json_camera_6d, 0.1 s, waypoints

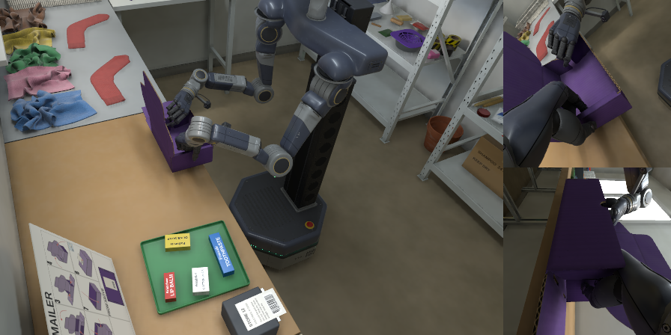R -330 -176 1577, -77 64 -1, 35 40 -85, 0, tips 16 48 120, 23 59 121, 6 44 75, -10 40 66, -21 39 60. L -210 -42 1447, -8 72 69, 46 64 -62, 0, tips 16 -36 123, 17 -55 123, 7 -47 62, -10 -43 56, -22 -42 51. Base. Camera 1087, 10 -69 -72
{"right": {"position": [-0.330, -0.176, 1.577], "rotation": [0.536, 0.653, 0.535, 0.351, 0.403, -0.845], "gripper": 0.000, "thumb": [0.016, 0.048, 0.120], "index": [0.023, 0.059, 0.121], "middle": [0.006, 0.044, 0.075], "ring": [-0.010, 0.040, 0.066], "little": [-0.021, 0.039, 0.060]}, "left": {"position": [-0.210, -0.042, 1.447], "rotation": [0.885, -0.267, 0.381, 0.459, 0.636, -0.621], "gripper": 0.000, "thumb": [0.016, -0.036, 0.123], "index": [0.017, -0.055, 0.123], "middle": [0.007, -0.047, 0.062], "ring": [-0.010, -0.043, 0.056], "little": [-0.022, -0.042, 0.051]}, "base": [0.000, 0.000, 0.000]}

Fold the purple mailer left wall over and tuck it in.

{"right": {"position": [-0.331, -0.171, 1.580], "rotation": [0.522, 0.660, 0.540, 0.360, 0.403, -0.841], "gripper": 0.000, "thumb": [0.020, 0.066, 0.111], "index": [0.020, 0.042, 0.113], "middle": [0.007, 0.044, 0.075], "ring": [-0.010, 0.040, 0.066], "little": [-0.022, 0.040, 0.059]}, "left": {"position": [-0.210, -0.043, 1.443], "rotation": [0.886, -0.274, 0.374, 0.440, 0.753, -0.490], "gripper": 0.000, "thumb": [0.019, -0.064, 0.109], "index": [0.020, -0.038, 0.114], "middle": [0.007, -0.045, 0.062], "ring": [-0.010, -0.044, 0.056], "little": [-0.021, -0.041, 0.051]}, "base": [0.000, 0.000, 0.000]}
